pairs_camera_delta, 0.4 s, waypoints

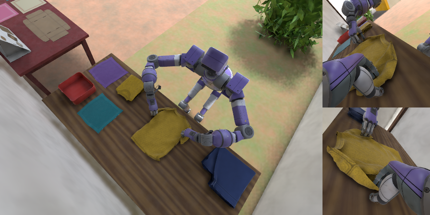R -56 25 1304, -6 45 89, 27 87 -42, 25, tips 15 27 125, 21 67 125, 4 67 125, -12 68 121. L 202 214 1226, -6 44 89, 77 60 -24, 34, tips 15 -22 125, 21 -71 125, 4 -71 125, -12 -72 121. Base. Camera 1196, 6 -44 -89

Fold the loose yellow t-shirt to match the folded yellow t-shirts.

R: position x=-1 y=+1 z=+3 rotation rx=+0.5 ry=+0.0 rz=+0.0 grip=-12 thumb thumb_x=+0 thumb_y=+7 thumb_z=+0 index index_x=+0 index_y=-6 index_z=+0 middle middle_x=+0 middle_y=-7 middle_z=+0 ring ring_x=+0 ring_y=-6 ring_z=+0 | L: position x=-1 y=+1 z=+4 rotation rx=-0.1 ry=+0.4 rz=-0.2 grip=-13 thumb thumb_x=+0 thumb_y=-8 thumb_z=+0 index index_x=+0 index_y=+6 index_z=+0 middle middle_x=+0 middle_y=+6 middle_z=+0 ring ring_x=-1 ring_y=+7 ring_z=+0 | base forward=+0 left=+0 turn_left=+0.0
